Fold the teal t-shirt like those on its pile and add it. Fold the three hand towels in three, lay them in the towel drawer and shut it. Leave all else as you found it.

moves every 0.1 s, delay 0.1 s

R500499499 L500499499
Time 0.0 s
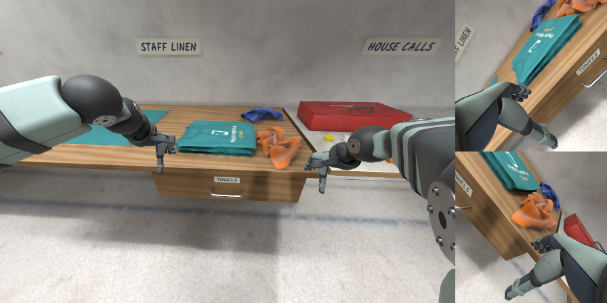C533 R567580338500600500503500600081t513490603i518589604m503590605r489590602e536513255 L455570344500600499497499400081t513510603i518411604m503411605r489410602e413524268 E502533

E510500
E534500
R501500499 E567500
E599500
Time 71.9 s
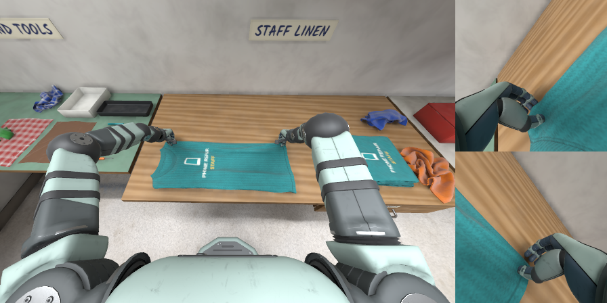C555 R573664380500600501502499600021t512523605i518556605m503556605r489557602e557567309 L425666380500600500499500400021t512478605i518444606m504444605r490443602e413573300 E500555

R501499501t500499500i500501500m500501500r500501500 L500498502t500501500i500499500m500499500r500499500
R501499502t500496500i500503500m500503500r500503500 L500499502t500504500i500496500m500496500r500496500
R500498502t500499500i500501500m500501500r500501500 L500498501t500501500i500499500m500499500r500499500
R500493500t500496500i500504500m500504500r500504500 L500493500t500504500i500496500m500496500r500496500
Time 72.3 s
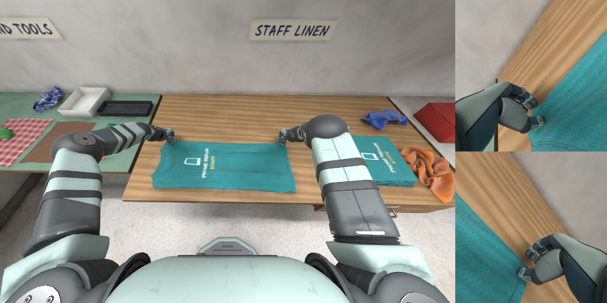C555 R573664382500600501502499600027t512519605i518559605m503559605r489560602e558568309 L425665381500600500499500400027t512480605i518441606m503441605r490440602e413574300 E500555

R501488499t500499500i500501500m500501500r500501500 L499488499t500501500i500499500m500499500r500499500
R501485498t500496500i500504500m500503500r500504500 L498485498t500504500i500497500m500496500r500497500
R501485498t500499500i500501500m500501500r500501500 L499485498t500501500i500499500m500499500r500500499
R501485499t501496500i500504500m500504500r500504500 L500485499t500504500i500496500m500496500r500496500
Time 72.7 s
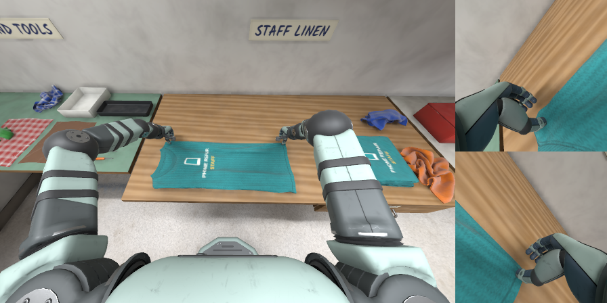C555 R574660382500600501502499600032t512517605i518562605m503562605r489562602e558564309 L424661381500600500499500400032t512483605i518439606m503438605r490438602e412571300 E500555

R501485499t501499500i500501500m500501500r501500500 L500485499t500501500i500499500m500499500r500499500
R501486499t500496500i500504500m500504500r500504500 L499485499t500504500i500496500m500497500r500496500
R501484498t500499500i500501500m500501500r500501500 L499484498t500501500i500499500m500499500r500499500
R500479492t500496500i500504500m500504500r500504500 L500478495t500504500i500496500m500496500r500496500
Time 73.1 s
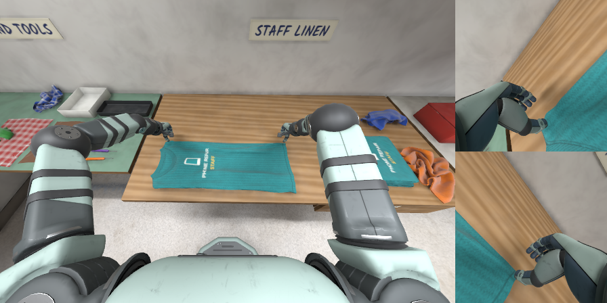C555 R574654382500600501502499600038t513514605i518565605m503565605r489565602e557559308 L424655381500600500499500400037t512486605i518435606m503436605r489435602e411567299 E500555

R500473485t500499500i500501500m500501500r500501500 L500473491t501501500i500499500m500499500r500499500e491485493
R500470482t500496500i500504500m500504500r500504500e490474493 L500470489t501504500i500497500m500496500r500496500
R500472483t500493500i500506500m500506500r500506500 L500472490t500506500i500494500m500494500r500494500
R500483489t500490500i500509500m500509500r500509500 L500482494t500510500i500491500m500491500r500491500
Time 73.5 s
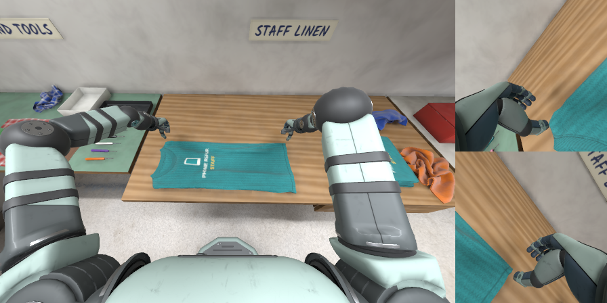C555 R574641376500600501502499600047t512510605i518569606m503569605r489570603e553546305 L424642378500600500499500400046t513490605i518431606m503431605r489431602e406558295 E500555

R501494496t500489500i500510500m500511500r500511500 Lt500511500i500489500m500490500r500490500
R502500500499500500500t500489500i500511500m500511500r500511500 L501500499t500512500i500489500m500489500r500489500
hold
hold
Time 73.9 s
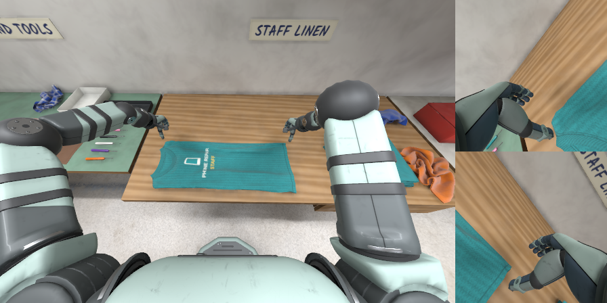C555 R574640375500600500502500600073t512497605i518583606m503582605r489582603e553544304 L424641378500600500499500400073t512503605i518418606m503418606r489418602e406557294 E500555

hold
hold
R500499498
L501499499
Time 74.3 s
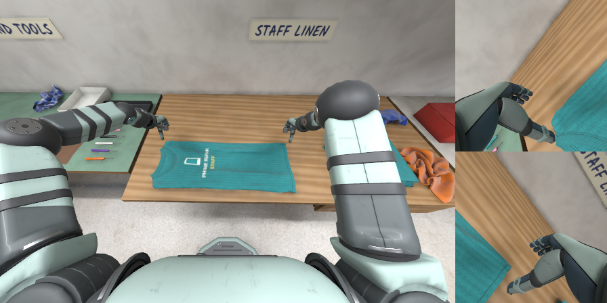C555 R574640375500600500502500600075t512496605i518583606m503583605r489583603e553544304 L424641378500600500499500400075t512505605i518417606m503417606r489417602e406557294 E500555

hold
hold
hold
B503498500
B512492500
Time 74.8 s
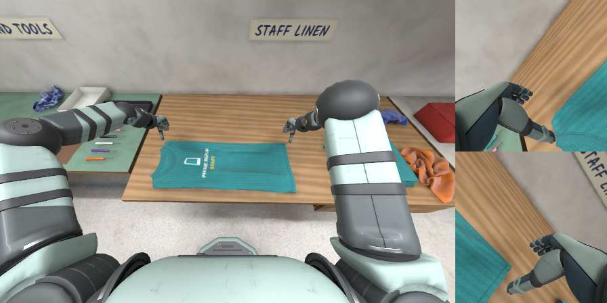C555 R574640375500600500502500600075t512496605i518583606m503583605r489583603e553544304 L424641378500600500499500400075t512505605i518417606m503417606r489417602e406557294 E500555

B524485500
B533479500
B535478500
B531481500
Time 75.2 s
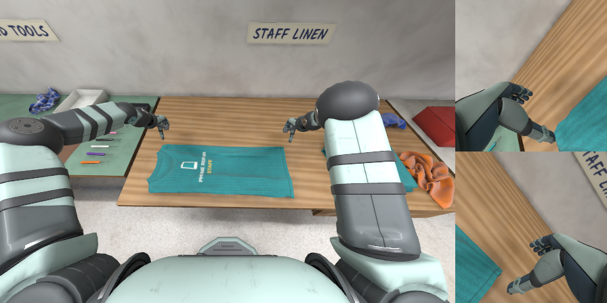C555 R575639376500600500502500600075t512496605i518583606m503583605r489583603e554545306 L425641379500600500499500400075t512505605i518417606m503417606r489417602e407557296 E500555

B520487500
hold
hold
hold
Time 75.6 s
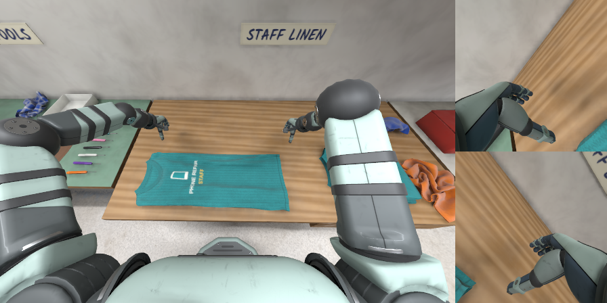C555 R574640373500600500502500600075t512496605i518583606m503583605r489583603e551543301 L424641376500600499499499400075t512505605i518417606m503417606r489417602e404556291 E500555

hold
hold
L503501503
hold
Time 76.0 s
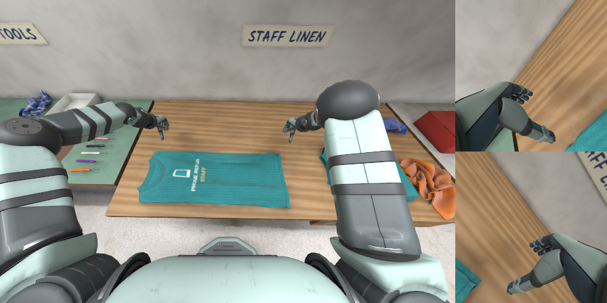C555 R574639375500600500502500600075t512496605i518583606m503583605r489583603e553544305 L424641378500600500499500400075t512505605i518417606m503417606r489417602e406557295 E500555

hold
hold
hold
hold
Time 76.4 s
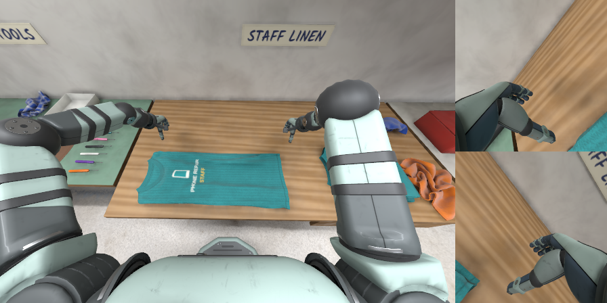C555 R574639375500600500502500600075t512496605i518583606m503583605r489583603e553544304 L424641378500600500499500400075t512505605i518417606m503417606r489417602e405556294 E500555

R499503498499499500500
R493508493498497500500e503503501
R485514487496494500500e505503501
R478519481494491500500e506503501
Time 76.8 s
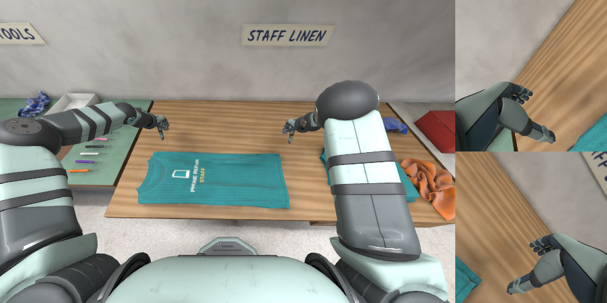C555 R573641373500600499500501600075t512496605i518583606m503583605r489583603e553544304 L424641378500600500499500400075t512505605i518417606m503417606r489417602e405557294 E500555

R470523476493487501500e506504502
R462525471492483501500e507504502
R453524466492480502500e508504501
R445521462492476503500e510504501
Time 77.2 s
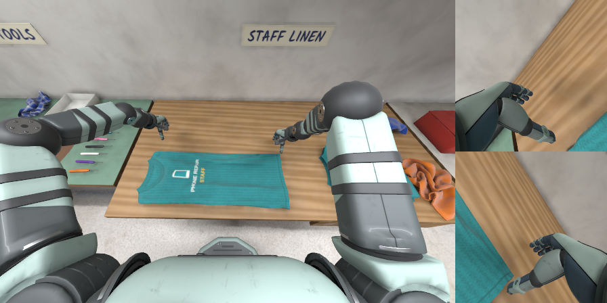C555 R560651364501599489481511598075t512496605i518583606m503583605r489583603e555545304 L424641378500600500499500400075t512505605i518417606m503417606r489417602e405557294 E500555

R438514458493472504500e510503501
R434507455494470505500e510504501
R433502453496469506500e510505501
R434497451499468507500e510506501
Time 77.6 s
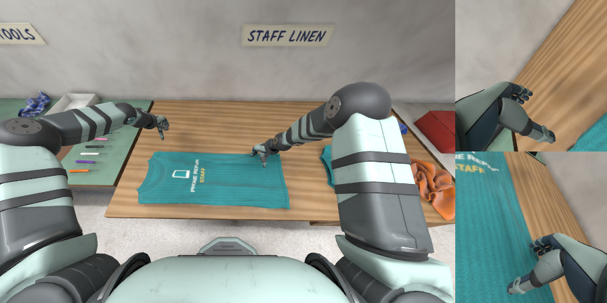C555 R534658346503598479445519581075t512496605i518583606m503583605r489583603e559545304 L424641378500600500499500400075t512505605i518417606m503417606r489417602e406557294 E500555

R438491451502468507500e510506501
R443485453504469507500e509507501
R449478457506470508500e509506501
R455474461507471508500e508506501
